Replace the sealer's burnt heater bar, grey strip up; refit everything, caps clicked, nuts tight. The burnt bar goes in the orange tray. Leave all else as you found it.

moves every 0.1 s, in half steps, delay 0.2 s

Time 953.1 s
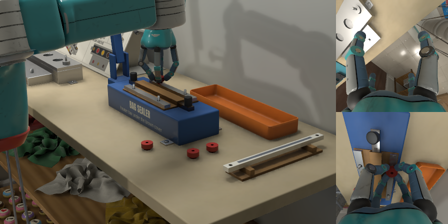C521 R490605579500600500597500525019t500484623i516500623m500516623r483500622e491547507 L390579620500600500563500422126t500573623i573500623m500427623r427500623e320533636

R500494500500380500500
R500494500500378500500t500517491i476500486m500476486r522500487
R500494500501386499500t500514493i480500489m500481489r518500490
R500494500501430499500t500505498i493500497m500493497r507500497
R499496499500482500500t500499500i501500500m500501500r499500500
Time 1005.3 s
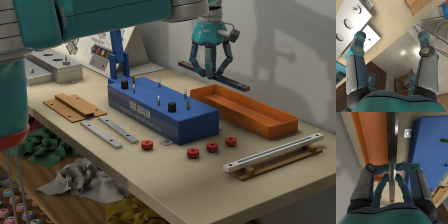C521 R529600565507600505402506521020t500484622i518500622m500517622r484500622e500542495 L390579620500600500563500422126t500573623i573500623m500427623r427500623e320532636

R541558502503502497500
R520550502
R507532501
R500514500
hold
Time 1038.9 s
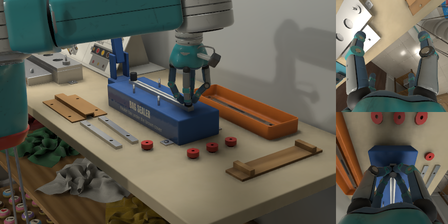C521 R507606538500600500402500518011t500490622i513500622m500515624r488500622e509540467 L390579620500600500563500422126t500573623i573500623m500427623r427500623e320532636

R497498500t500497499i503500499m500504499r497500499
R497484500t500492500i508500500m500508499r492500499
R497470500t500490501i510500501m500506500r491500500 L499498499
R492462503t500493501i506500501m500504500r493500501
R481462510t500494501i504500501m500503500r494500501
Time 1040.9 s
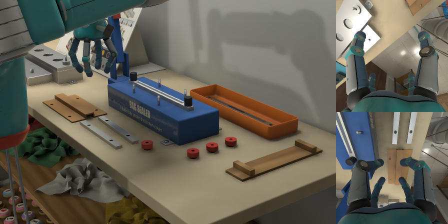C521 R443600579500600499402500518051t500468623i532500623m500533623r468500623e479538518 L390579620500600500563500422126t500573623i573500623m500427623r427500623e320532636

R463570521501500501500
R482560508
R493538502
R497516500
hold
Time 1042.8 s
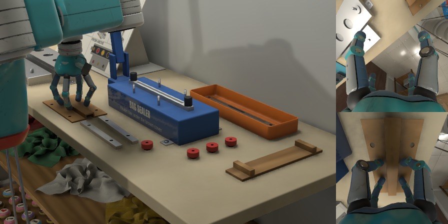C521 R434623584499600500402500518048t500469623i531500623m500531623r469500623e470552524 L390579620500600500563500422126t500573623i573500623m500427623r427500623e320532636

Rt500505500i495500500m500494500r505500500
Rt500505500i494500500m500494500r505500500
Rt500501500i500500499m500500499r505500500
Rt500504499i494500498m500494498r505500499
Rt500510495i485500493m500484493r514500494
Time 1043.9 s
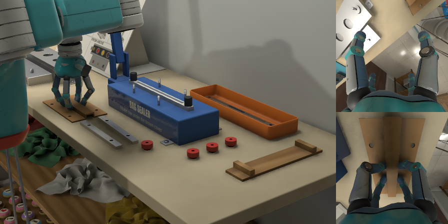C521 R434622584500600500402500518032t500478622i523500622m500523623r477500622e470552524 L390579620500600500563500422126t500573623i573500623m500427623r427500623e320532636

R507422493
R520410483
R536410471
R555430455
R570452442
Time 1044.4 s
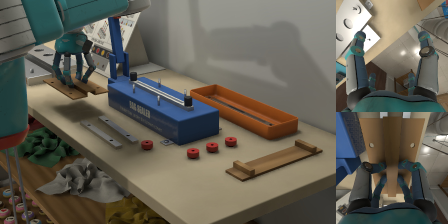C521 R438604581500600500402500518032t500478622i523500622m500523623r477500622e476541520 L390579620500600500563500422126t500573623i573500623m500427623r427500623e320532636

R580476437
R584490438
R589496448
R597498460
R602498475
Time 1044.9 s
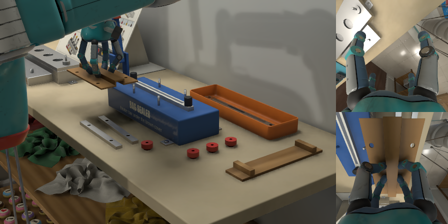C521 R462597565499600500402499518032t500478622i523500622m500523623r477500622e494536502 L390579620500600500563500422126t500573623i573500623m500427623r427500623e320532636

R604498488
R595502496
R582506498
R555510498
R530512497
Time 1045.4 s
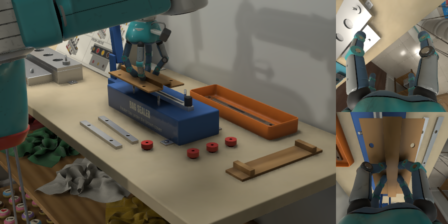C521 R488599562499600499402499518032t500478622i523500622m500523622r477500622e501538492 L390579620500600500563500422126t500573623i573500623m500427623r427500623e320532636

R510508498
hold
R500496500501500499500
R499496499
hold
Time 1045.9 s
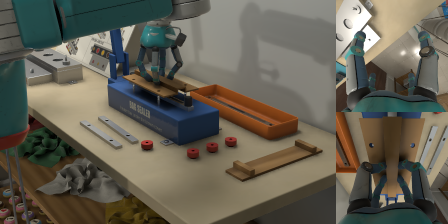C521 R490600562500600500402500518032t500478622i523500622m500523623r477500622e501539491 L390579620500600500563500422126t500573623i573500623m500427623r427500623e320532636

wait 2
R497498500
R499500501
R499502501500502500500
R497504500
R497506500
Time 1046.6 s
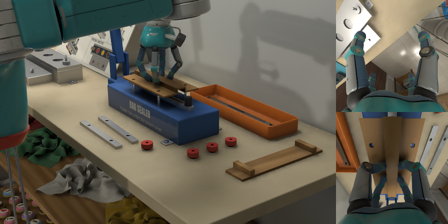C521 R490601562500600500402500518032t500478622i523500622m500523622r477500622e501540491 L390579620500600500563500422126t500573623i573500623m500427623r427500623e320532636

R499506499
R499508499
R499508499
R499506499
R499506499
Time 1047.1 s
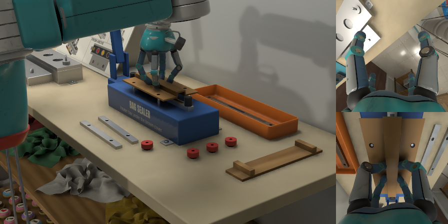C521 R490604562500600500402500519032t500478622i523500622m500523622r477500622e501541492 L390579620500600500563500422126t500573623i573500623m500427623r427500623e320532636

R499508499
R499508499
R500506500
R499506499
R499506499
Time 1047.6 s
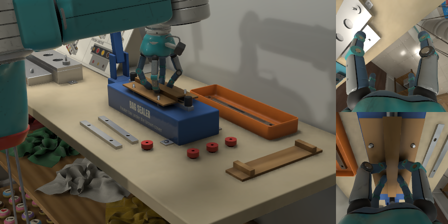C521 R490606562500600500402500519032t500478622i523500622m500523622r477500622e501542492 L390579620500600500563500422126t500573623i573500623m500427623r427500623e320532636

R499506499
R499504499
hold
hold
hold
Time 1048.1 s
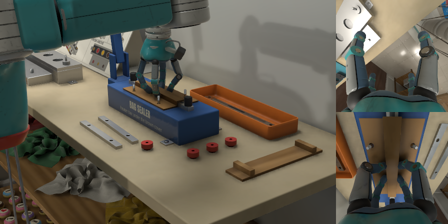C521 R490608562500600500402500519032t500478622i523500622m500523623r477500622e501543492 L390579620500600500563500422126t500573623i573500623m500427623r427500623e320532636

Rt500508496i488500495m500488495r512500495
R500496500t500501500i499500500m500499500r501500500
R500492500t500498500i501500500m500501500r499500500
R499490499t500497500i502500500m500502500r497500500
R499480499t500497500i503500500m500503500r497500500
R497468497t500494500i505500500m500506500r494500500
R487454491t500494500i506500500m500506500r493500500
R470450479t500502500i498500500m500498500r502500500
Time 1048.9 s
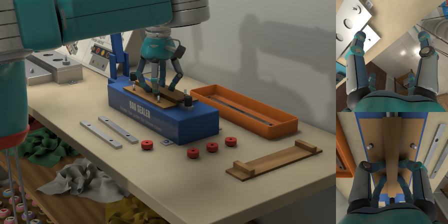C521 R490606562500600500402500519040t500473623i527500623m500527623r473500623e501542492 L390579620500600500563500422126t500573623i573500623m500427623r427500623e320532636

R445462462t500506499i492500498m500491498r508500498
R422480447t500502500i497500500m500497500r502500500
R410494439t500501500i498500500m500498500r502500500
R407504436t500507498i490500497m500490497r509500497
R413524439t500502501i499500501m500499501r501500501
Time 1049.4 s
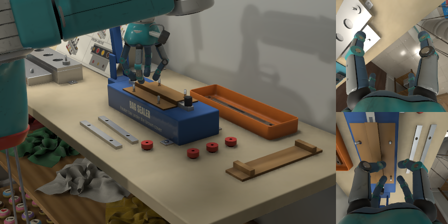C521 R476597553500600500402500519038t500474622i525500622m500525622r474500622e503536486 L390579620500600500563500422126t500573623i573500623m500427623r427500623e320532636

R421546444t500504499i493500498m500493498r506500498
R442568460500500500500t500498502i504500502m500504502r497500502e498530511
R465578477t500498501
R482562490t500498501
R493538496
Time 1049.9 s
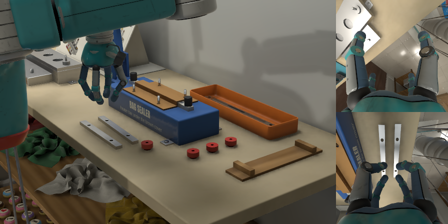C521 R457609540500600500402500519031t500477623i521500622m500521622r478500622e503541487 L390579620500600500563500422126t500573623i573500623m500427623r427500623e320533636

R499516499i501500500m500501500
Rr499500500
R500498500
hold
hold
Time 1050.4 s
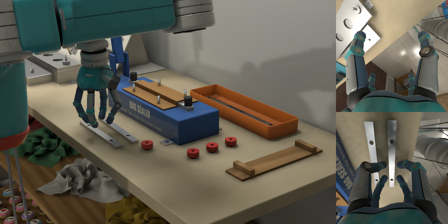C521 R456617539500600500402500519036t500475623i525500623m500524623r475500623e503545488 L390579620500600500563500422126t500573623i573500623m500427623r427500623e320532636

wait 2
R500504497
R500512497
R500524497
R500530497
R500526497
R499516499t500505500i496500500m500495500r504500500
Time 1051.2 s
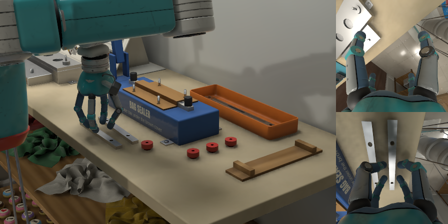C521 R456622539500600500402500519036t500475623i525500623m500524623r475500623e503548488 L390579620500600500563500422126t500573623i573500623m500427623r427500623e320532636

R500506500i495500500r505500500
R500502500t500505500i495500500m500495500
Rt500505500i495500500m500494500r505500500
R499500499t500505500i495500500m500494500r505500500
Rt500506500i494500500m500497500r505500500
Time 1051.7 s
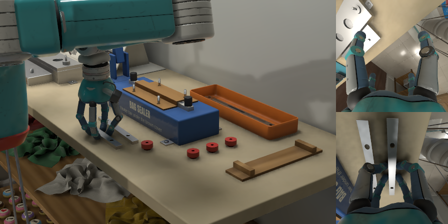C521 R456624539500600500402500519026t500480623i520500623m500520623r480500623e503550488 L390579620500600500563500422126t500573623i573500623m500427623r427500623e320532636

Rt500504498i495500498m500495498r504500498
Rt500508495i488500493m500487493r512500494
Rt500513492i481500489m500480489r518500490
R499498499t500514493i480500489m500480489r519500490
R499486499i482500490
R499470499
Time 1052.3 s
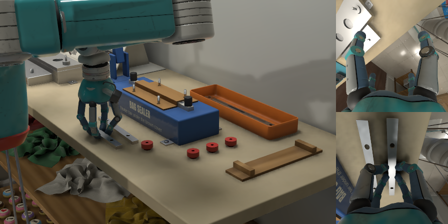C521 R456624539500600500402500519020t500483622i517500622m500517623r483500622e503550488 L390579620500600500563500422126t500573623i573500623m500427623r427500623e320532636

R501444501r517500491
R507422504
R521408513
R535408523
R555424541e497458495
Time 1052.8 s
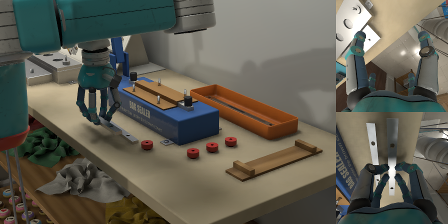C521 R457612540500600500402500519020t500483623i517500622m500517623r483500622e504541486 L390579620500600500563500422126t500573623i573500623m500427623r427500623e320532636

R570448551e497472497
R583472557
R589490560500498500500
R589496562
R583500560
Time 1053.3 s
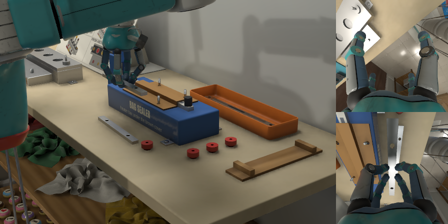C521 R475597552500600500402500519020t500483623i517500622m500517623r483500622e503535487 L390579620500600500563500422126t500573623i573500623m500427623r427500623e320533636

R577504555
R567510545
R544518528
R522518514
R506510505
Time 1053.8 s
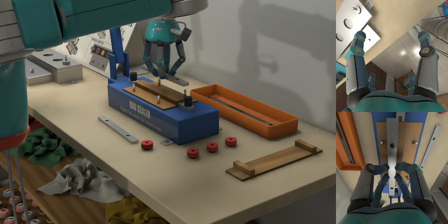C521 R496599566500600500402500518020t500483623i517500622m500517623r483500622e499540495 L390579620500600500563500422126t500573623i573500623m500427623r427500623e320532636

hold
hold
hold
hold
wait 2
R499498499
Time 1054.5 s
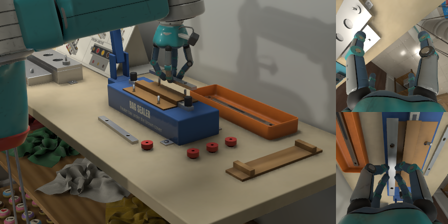C521 R497602567500600500402500518020t500483623i517500622m500517623r483500622e499541496 L390579620500600500563500422126t500573623i573500623m500427623r427500623e320532636

hold
R499502499
R499506499
R499508499
R499506499
R499506499
R499506499
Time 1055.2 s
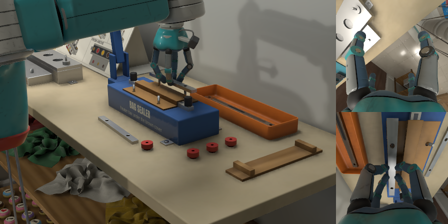C521 R497604567500600500402500518020t500483623i517500622m500517623r483500622e499542496 L390579620500600500563500422126t500573623i573500623m500427623r427500623e320533636

R499506499
R499506499
R499508499
R499508499
R500508500
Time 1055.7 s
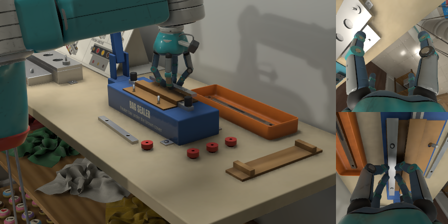C521 R497606567500600500402500518020t500483623i517500622m500517623r483500622e499543496 L390579620500600500563500422126t500573623i573500623m500427623r427500623e320532636

R500506500
R499504499
hold
hold
Rt500507497i491500496m500490496r509500496
R499498499t500499500i499500500m500499500r501500500
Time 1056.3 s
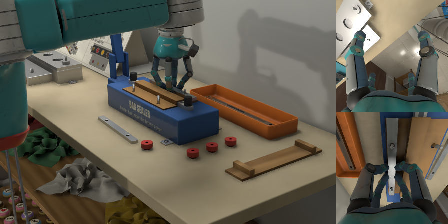C521 R497608567500600500402500518021t500483623i518500623m500517623r482500623e499545496 L390579620500600500563500422126t500573623i573500623m500427623r427500623e320532636

R499496499t500498500i501500500m500501500r499500500
R499492499t500497500i502500500m500503500r497500500
R500482500t500498499i503500499m500503499r497500499
R499468499t500498500
R488454492t500499500
R472448480t500496500i503500500m500504500r497500500
R448460462i503500501m500504501r497500501
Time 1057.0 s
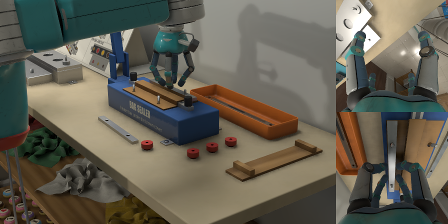C521 R496601566500600500402500518028t500479623i521500622m500521622r479500622e499541495 L390579620500600500563500422126t500573623i573500623m500427623r427500623e320533636

R427478446t500497500r497500501
R415492439i502500501
R411504438
R416528441
R427550446
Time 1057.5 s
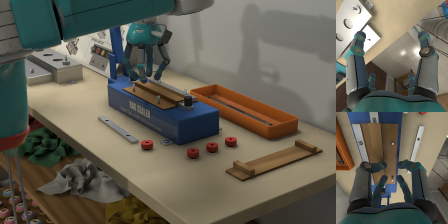C521 R475599552501600501402500518035t500476623i524500623m500524623r476500623e503536487 L390579620500600500563500422126t500573623i573500623m500427623r427500623e320533636

R448568462
R467574477499500501500
R484560491
R494536498
R499516499
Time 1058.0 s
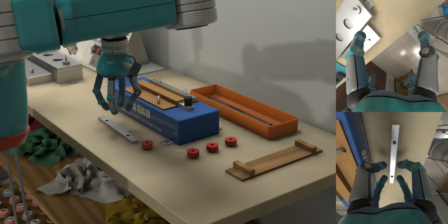C521 R465615545500600500402500518035t500476623i524500623m500524623r476500623e504545486 L390579620500600500563500422126t500573623i573500623m500427623r427500623e320533636

hold
R499498499
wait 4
R500504500500504500500
R499512501500508500500
R497522500500508500500e496508507
